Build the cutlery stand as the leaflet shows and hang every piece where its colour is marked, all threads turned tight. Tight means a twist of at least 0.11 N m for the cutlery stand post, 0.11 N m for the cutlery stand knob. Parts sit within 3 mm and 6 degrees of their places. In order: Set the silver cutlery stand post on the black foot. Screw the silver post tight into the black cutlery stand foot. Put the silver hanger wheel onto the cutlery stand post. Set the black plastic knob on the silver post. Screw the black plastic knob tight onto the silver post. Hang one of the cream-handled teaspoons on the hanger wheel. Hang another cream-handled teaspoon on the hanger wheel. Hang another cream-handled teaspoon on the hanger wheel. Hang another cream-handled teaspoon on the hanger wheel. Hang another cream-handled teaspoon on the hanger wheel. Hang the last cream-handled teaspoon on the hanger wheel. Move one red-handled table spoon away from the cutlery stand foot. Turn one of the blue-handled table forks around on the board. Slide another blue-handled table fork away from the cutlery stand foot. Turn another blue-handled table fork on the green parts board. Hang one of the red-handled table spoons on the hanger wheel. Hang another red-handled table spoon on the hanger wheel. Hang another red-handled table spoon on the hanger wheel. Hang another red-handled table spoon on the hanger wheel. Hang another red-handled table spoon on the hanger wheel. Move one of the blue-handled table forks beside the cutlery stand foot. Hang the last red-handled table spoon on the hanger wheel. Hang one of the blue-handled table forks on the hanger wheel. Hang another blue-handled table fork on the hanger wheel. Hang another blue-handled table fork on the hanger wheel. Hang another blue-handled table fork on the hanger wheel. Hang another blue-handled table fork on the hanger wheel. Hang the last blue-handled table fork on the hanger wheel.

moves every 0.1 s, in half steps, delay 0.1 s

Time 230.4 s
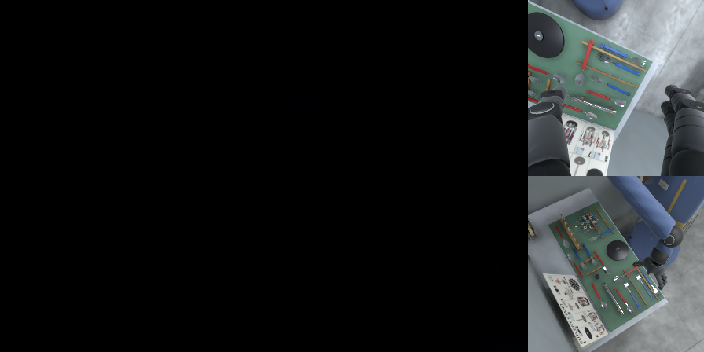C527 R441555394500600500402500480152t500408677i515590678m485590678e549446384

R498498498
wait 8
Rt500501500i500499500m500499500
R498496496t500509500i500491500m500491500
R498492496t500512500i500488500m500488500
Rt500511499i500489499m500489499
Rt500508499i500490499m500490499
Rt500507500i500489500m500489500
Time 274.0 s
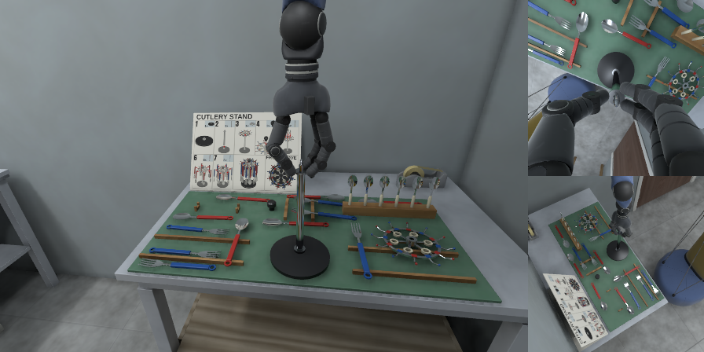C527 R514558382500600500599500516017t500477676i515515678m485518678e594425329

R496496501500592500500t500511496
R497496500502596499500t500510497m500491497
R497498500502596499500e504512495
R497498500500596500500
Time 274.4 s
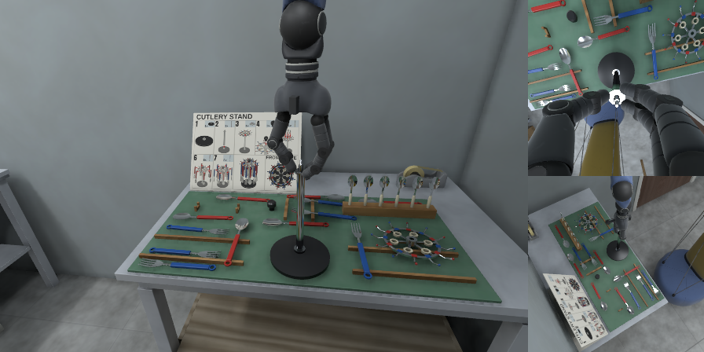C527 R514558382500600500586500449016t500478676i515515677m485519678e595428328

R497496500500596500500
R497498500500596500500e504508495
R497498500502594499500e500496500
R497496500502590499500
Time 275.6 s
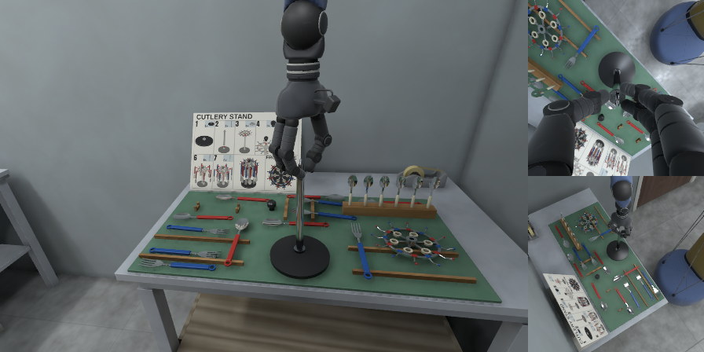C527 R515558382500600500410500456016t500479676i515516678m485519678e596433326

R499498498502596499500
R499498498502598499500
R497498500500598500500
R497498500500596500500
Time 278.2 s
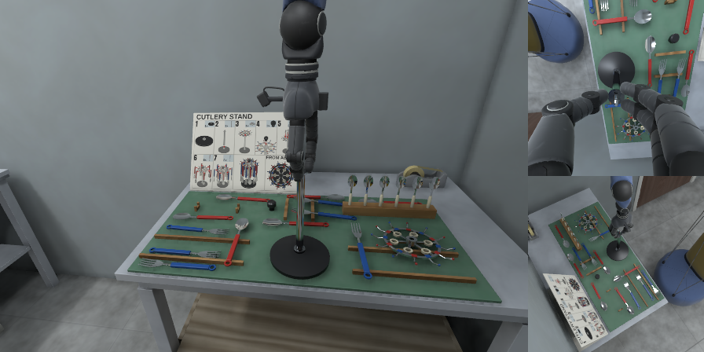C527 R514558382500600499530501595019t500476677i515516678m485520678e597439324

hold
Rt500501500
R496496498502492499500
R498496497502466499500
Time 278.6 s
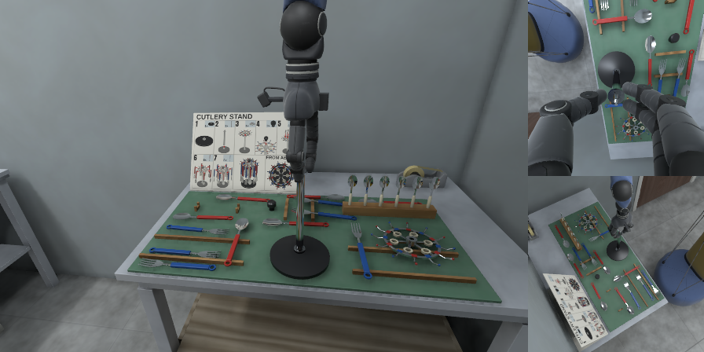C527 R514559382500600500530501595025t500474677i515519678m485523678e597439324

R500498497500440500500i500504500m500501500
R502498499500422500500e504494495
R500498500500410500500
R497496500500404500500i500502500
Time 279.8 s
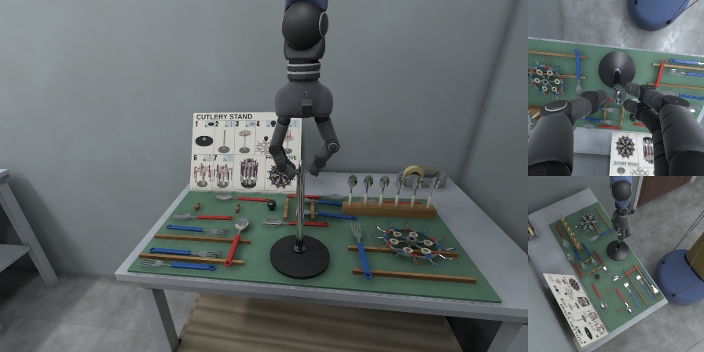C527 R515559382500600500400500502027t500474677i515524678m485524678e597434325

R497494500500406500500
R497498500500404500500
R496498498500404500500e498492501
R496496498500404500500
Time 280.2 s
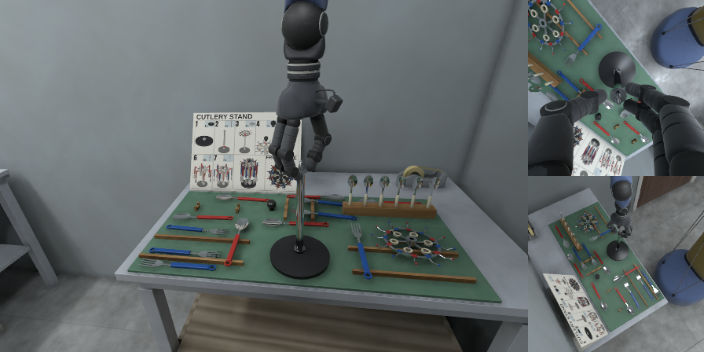C527 R515559383500600500424500435027t500474677i515524678m485524678e596432326

R496496501500404500500
R496498498500404500500e497492502
R496498498500404500500
R496496498500404500500
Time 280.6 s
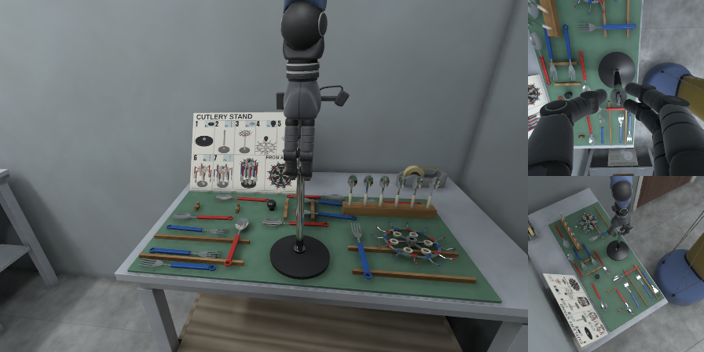C527 R515559383500600500487500401027t500474677i515524678m485524678e595430327

R494496499500404500500e500492500
R496496498500404500500
R495498496500404500500e500488500
R495496496500404500500
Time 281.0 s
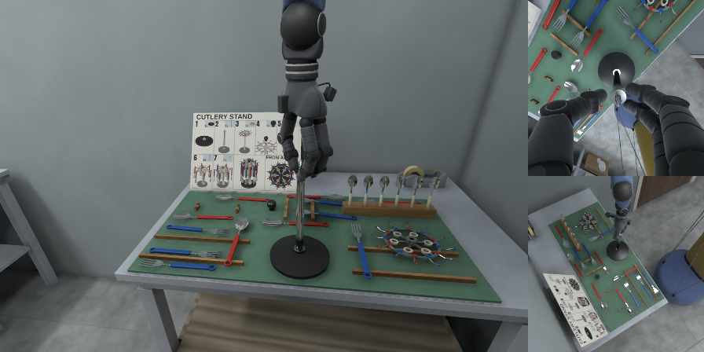C527 R514559383500600500556500417027t500474677i515524678m485524678e595428328

R498496497500404500500
R498498497500404500500e502490496
R498498497500404500500
R498496497500404500500
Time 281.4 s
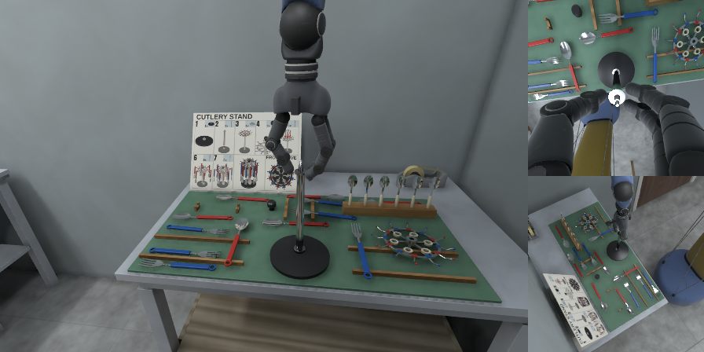C527 R514559382500600500597500475027t500474677i515524678m485524678e594425329

R498496497500406500500e498488501
R498498497500410500500
R498498497500422500500
R498498497500444500500t500505500i500495500m500494500
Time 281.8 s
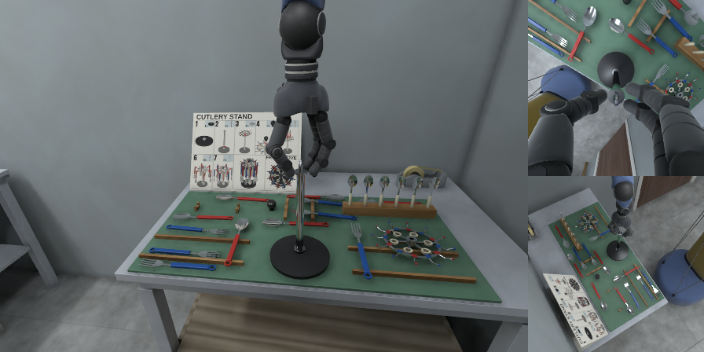C527 R514559382500600500590500544027t500474677i515524678m485524678e593422330

R499496498500474500500
Rt500505500i500495500
Rt500499500i500495500m500494500
Ri500495500m500499499
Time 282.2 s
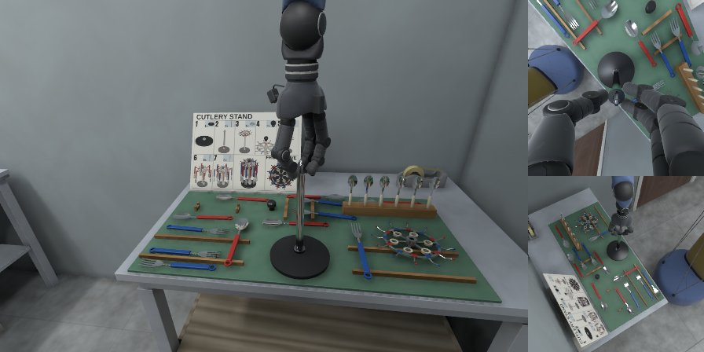C527 R514559382500600500576500565020t500477677i515520678m485519679e593422330

Ri500495500
Rt500502499i500499500m500497499
Rt500507498i500497499m500494499
Rt500511497i500495498m500491498
Ri500494497
hold
Rt500509497i500493497m500491497
hold
Rt500510497
hold
R496496498500512500500
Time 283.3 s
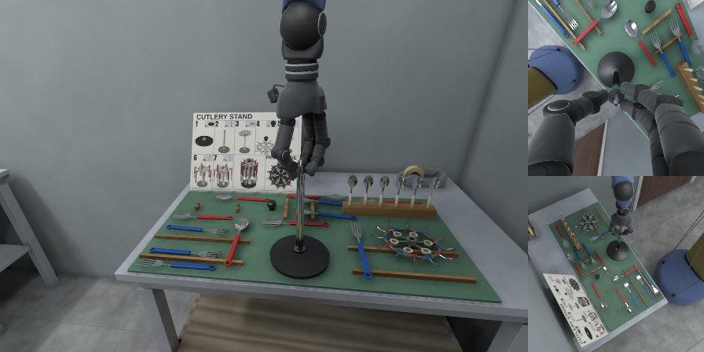C527 R514559382500600500576500565017t500477677i515516678m485517679e593422330

R496496498500536500500t500510496e504502495
R497498500502562499500m500490496
R497498500502582499500t500511496i500492497
R497496500500592500500t500512496i500491497m500489496e505512496
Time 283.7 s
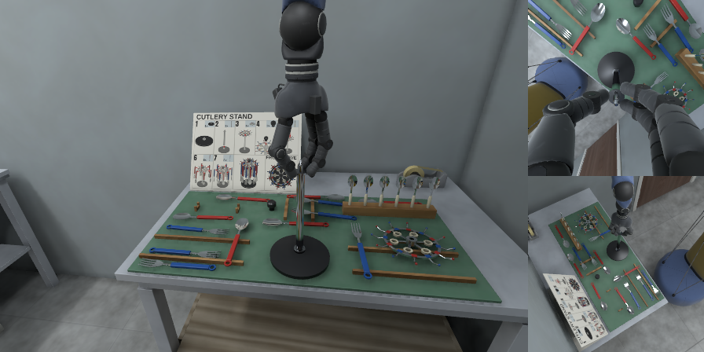C527 R514559382500600500590500543017t500477677i515516678m485518679e593422329

R497498500500596500500
R496498501502596499500
R497496500502596499500e505516494
R498496501500596500500
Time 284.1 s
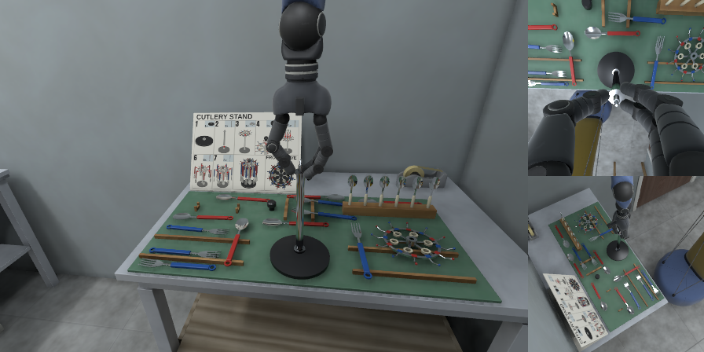C527 R514559382500600500597500474016t500478676i515516678m485518678e594425329

R498498501501598502500e506512491
R498498501502596499500
R498496501502596499500
R498498501500596500500
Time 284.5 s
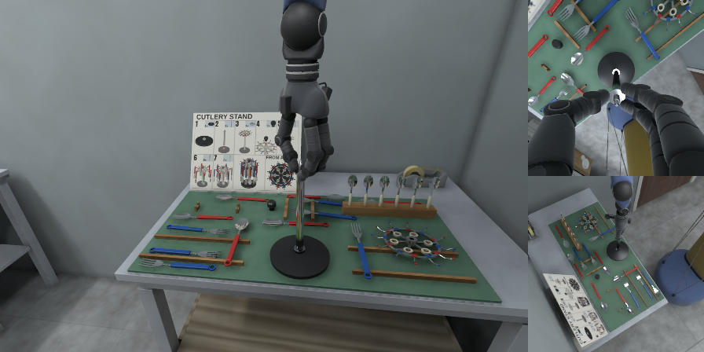C527 R514559382500600500555500416016t500478676i515516678m485518679e595427328

R498498501500594500500e505510494
R498498501502596499500
R498498501502596499500
R499498498502598499500e509516488
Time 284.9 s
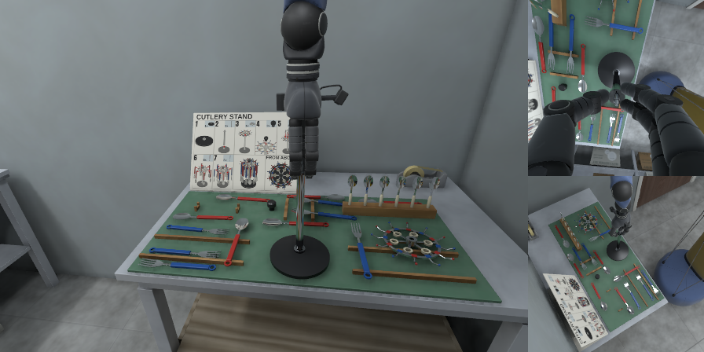C527 R515559383500600500486500401016t500478676i515516678m485518679e595430327

R499498498502596499500
R499498498500596500500e507512490
R500498500500596500500
R499498498500596500500e505508494
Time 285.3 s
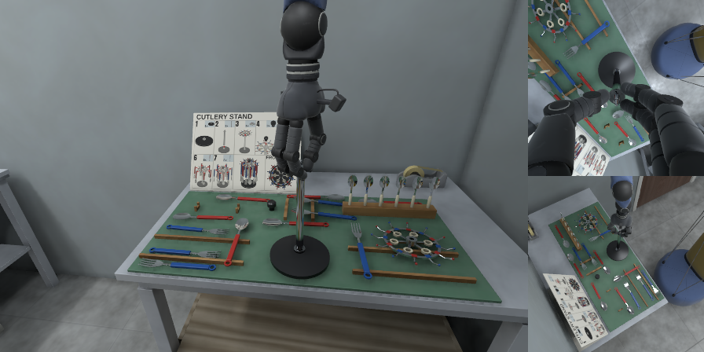C527 R515559382500600500423500436016t500478676i515516678m485518679e596433326

R499498498502598499500
R499498498502596499500
R498498497500596500500
R499498498500596500500
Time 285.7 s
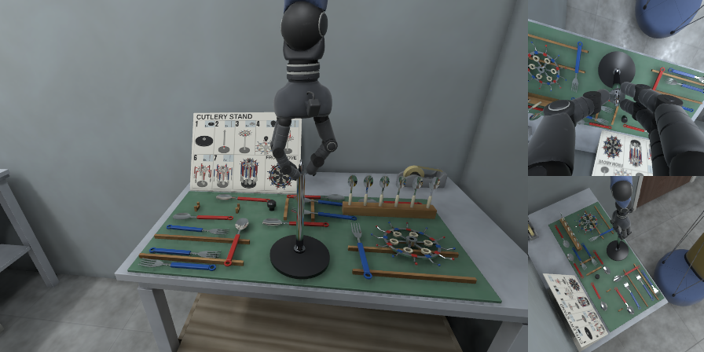C527 R515559382500600500400500503016t500478676i515516678m485518678e597435325

R499498498502596499500
R499498498502596499500
R498498497500596500500e503498498
R498498497500596500500
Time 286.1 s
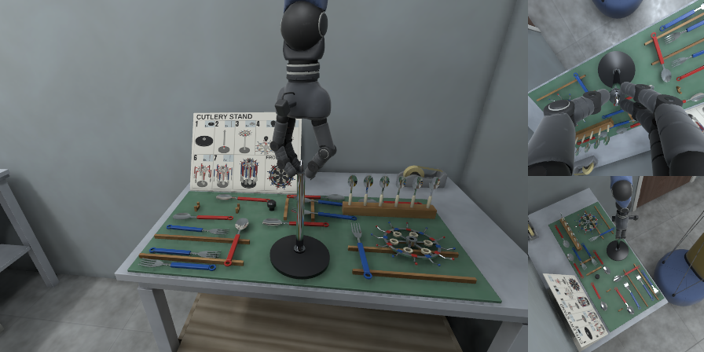C527 R515559382500600500427500569016t500478676i515516678m485518678e598439324

R497498500502596499500
R499498498502596499500e504508495
R499498498500588500500
R499496498500574500500
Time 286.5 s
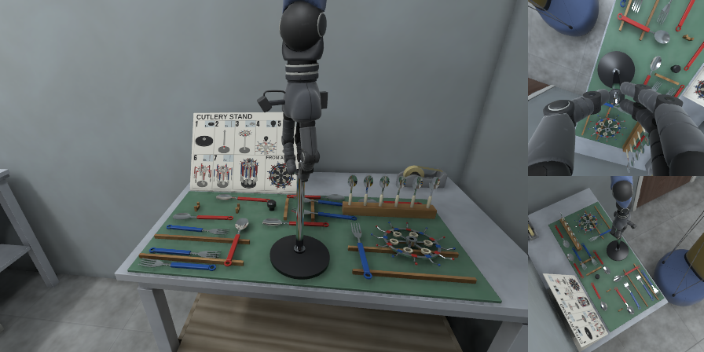C527 R514559382500600500491500600016t500478676i515516678m485517678e597439324

R499498498500550500500
hold
R498498497502504499500
hold
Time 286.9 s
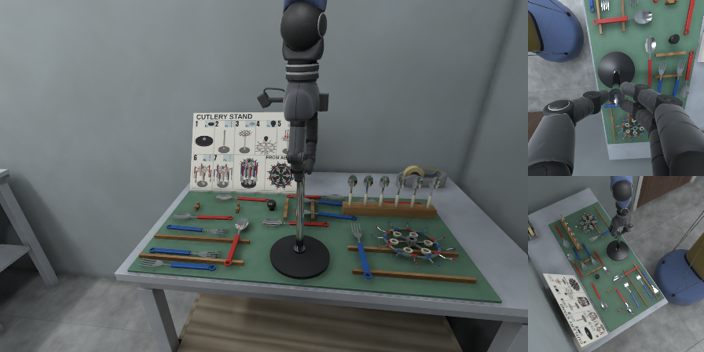C527 R514559382500600500529500596016t500478677i515516678m485517678e598440324

hold
Rt500510496
Rt500505498i500496498m500495498
Rt500499500i500501500m500501500
Rt500499500i500502500m500502500
Rt500498500i500503500m500503500
R499496498t500496500i500504500m500503500
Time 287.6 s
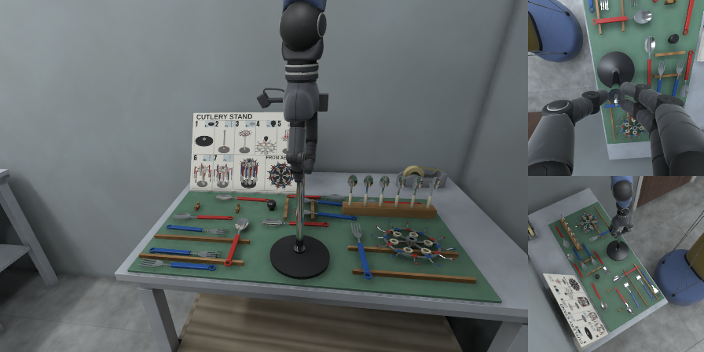C527 R514559382500600500529500596019t500476677i515517678m485519679e598440324

Rm500503500
Rt500498500i500503500
Rt500501500i500504500m500503500
R498498497500484500500e500492500
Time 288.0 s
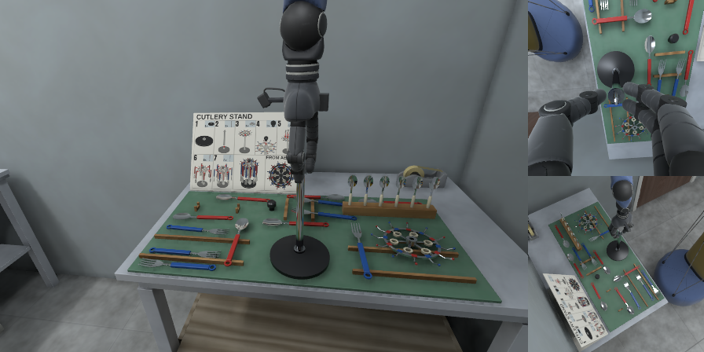C527 R514559382500600500529500596026t500473677i515521678m485522679e598440324

R498498497500458500500
R499496498500432500500
R499496498500416500500
R500498500500406500500e502494499
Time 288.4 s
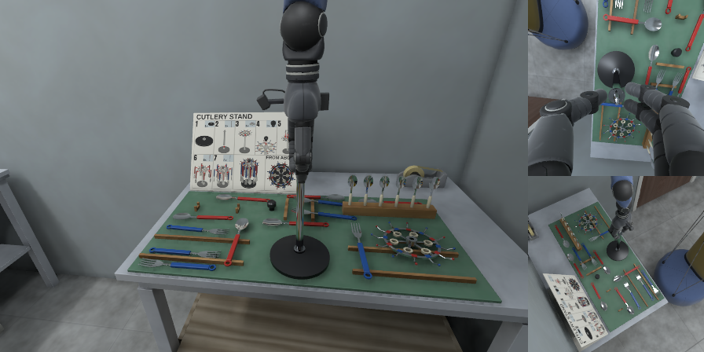C527 R515559382500600500500500600027t500474677i515524678m485524679e598439324

R500498500499404498500
R499496498499404498500m500500499
R497498500500406500500e503494498
R497496500500404500500
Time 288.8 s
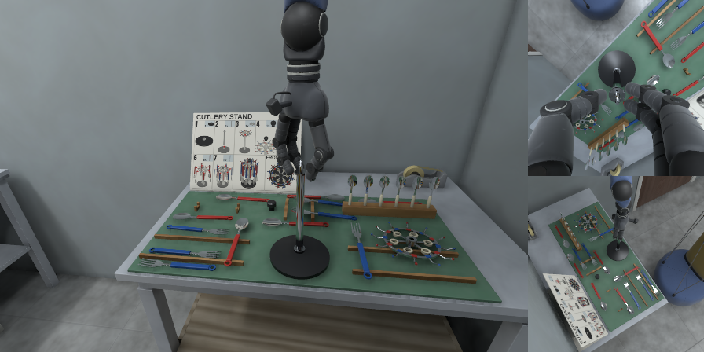C527 R515559382500600500434500575027t500474677i515524678m485524678e597437324

R497496500500402500500e498488501
R499498498500404500500
R498496501500404500500
R498496501500404500500e498490501
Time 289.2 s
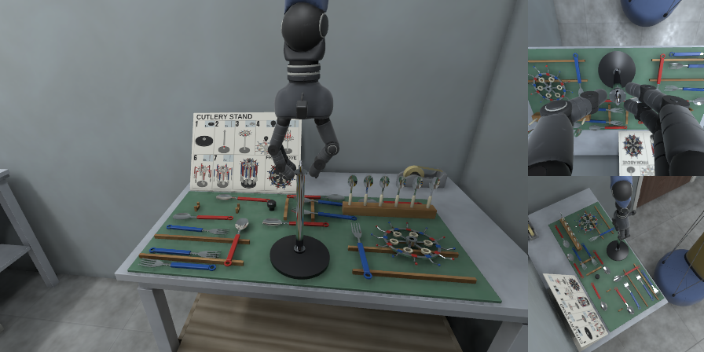C527 R515559382500600500401500512028t500474677i515524678m485524678e597435325

R497498500500404500500
R497496500500404500500
R496498498499404498500e496494505
R494498499500406500500
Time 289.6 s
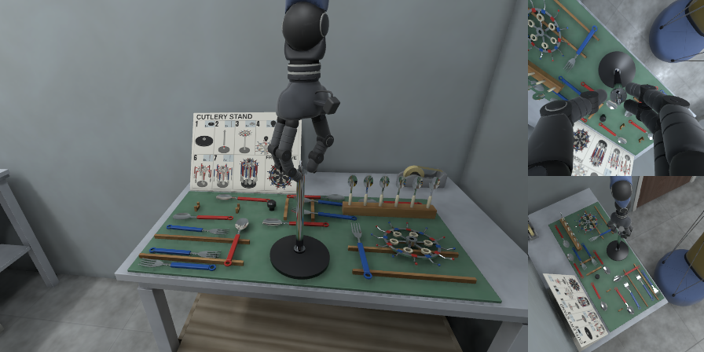C527 R515559383500600500418500443028t500474677i515524678m485524678e597433325

R494496499500406500500e500490500
R497496500500404500500
R496496498500402500500e498490501
R496498498500404500500
